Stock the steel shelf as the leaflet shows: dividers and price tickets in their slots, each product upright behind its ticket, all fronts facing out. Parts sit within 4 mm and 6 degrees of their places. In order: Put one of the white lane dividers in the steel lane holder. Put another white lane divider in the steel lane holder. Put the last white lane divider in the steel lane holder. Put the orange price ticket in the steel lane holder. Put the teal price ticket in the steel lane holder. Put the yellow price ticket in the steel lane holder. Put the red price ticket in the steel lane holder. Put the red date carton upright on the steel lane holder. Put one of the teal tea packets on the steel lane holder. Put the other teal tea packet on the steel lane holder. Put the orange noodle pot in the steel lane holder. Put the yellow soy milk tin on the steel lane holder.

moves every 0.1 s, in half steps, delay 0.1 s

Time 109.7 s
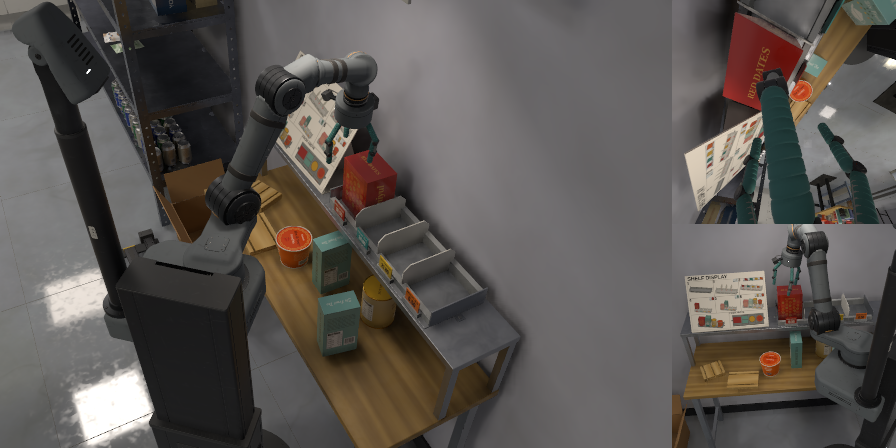C543 R513759599496597522499522402116e471679549

R457522489511534509500
R463526490509534509500
R467530489509534509500
R472530489508534510500
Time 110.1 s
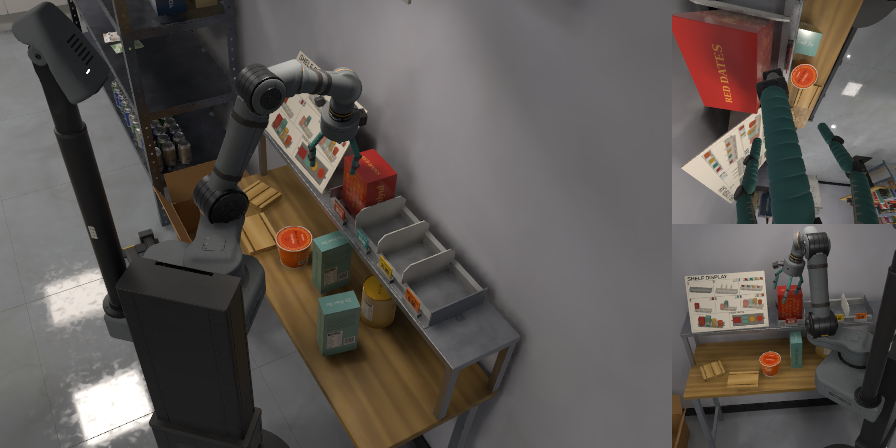C543 R506765597496595530475528407116e463676544

R475530488508534510500
R478530490509534509500
R480530491509534509500
R483530490509534509500
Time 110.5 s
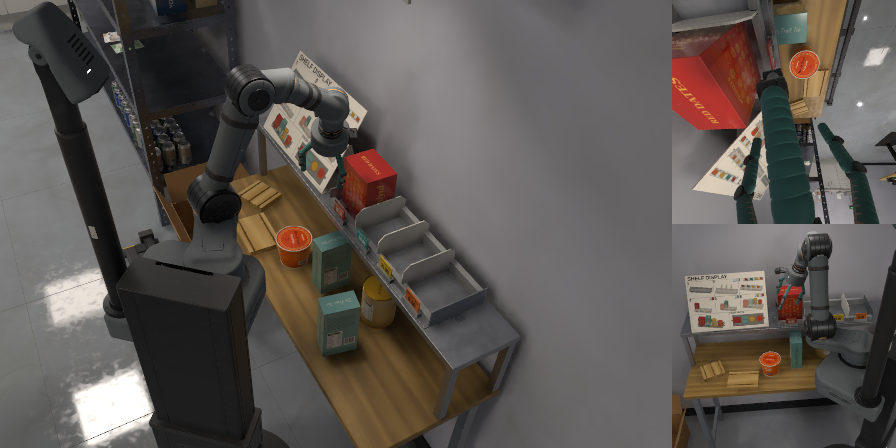C543 R500772595498592539446532422116e458675541

R484530491509534509500
R484532491509536509500
R484532491510536507500
R487530490508534506500
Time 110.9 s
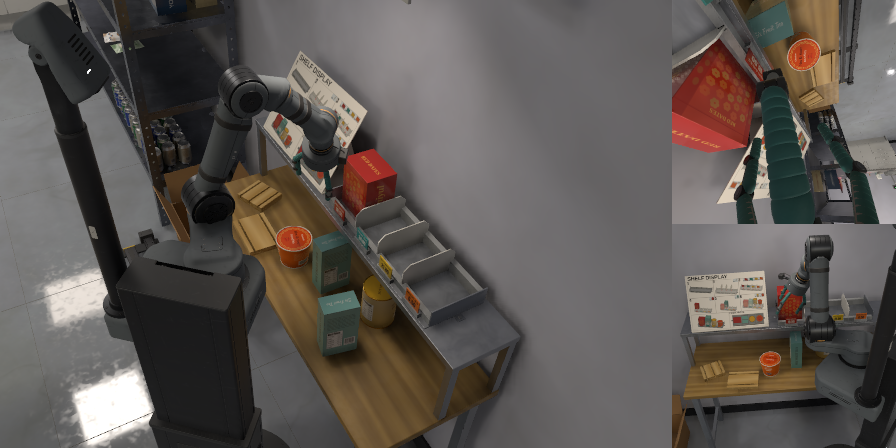C543 R497778593503589545428533440116e455675539

R487530490508534506500
R489530491510534507500
R489530491510536507500
R490530489509536504500
